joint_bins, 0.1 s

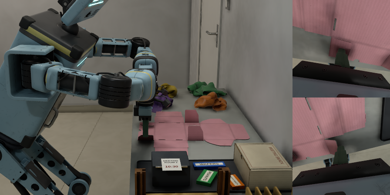R joints 120 33 -100 114 84 -82 80, 439 -115 53, 0 -2 -100, 4 -100 2, 0. L joints 116 32 -102 115 79 -79 88, 426 103 20, 1 0 -100, 5 -100 0, 0. Torso joints 345. Base. Camera 553 -1576 662, -7 95 -30, 100 7 0

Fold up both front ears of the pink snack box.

128 128 128 128 128 128 128 1 128 128 128 128 128 128 128 0 128 128 128 128
